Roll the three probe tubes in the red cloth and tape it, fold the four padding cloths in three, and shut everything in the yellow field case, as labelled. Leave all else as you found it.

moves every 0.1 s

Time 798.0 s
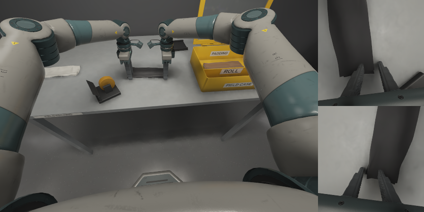C555 R510634401500600494499506600039e569544347 L456634400500600494501494400040e413545333 E494554

B490496500
B490496500
B491497500
B492497500
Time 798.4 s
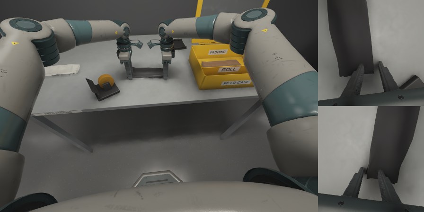C555 R510634401500600494499506600039e568544347 L456634400500600494501494400040e413545334 E494554

B493497500
B494498500
B495499500
B496499500
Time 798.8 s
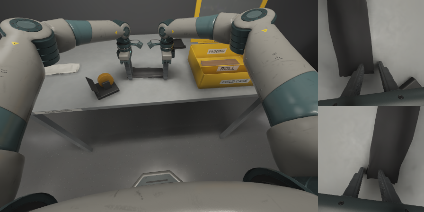C555 R510634401500600494499506600039e568544347 L456634400500600494501494400040e413545333 E494554

hold
B499499500
B493497500
B480493500
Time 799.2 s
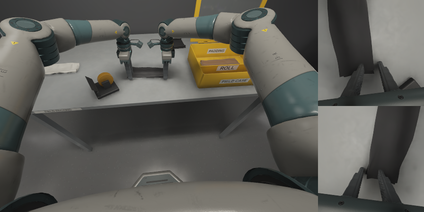C555 R510634401500600494499506600039e569544347 L456634400500600494502494400040e413545333 E494554

B468488500
B465487500
B473490500
hold
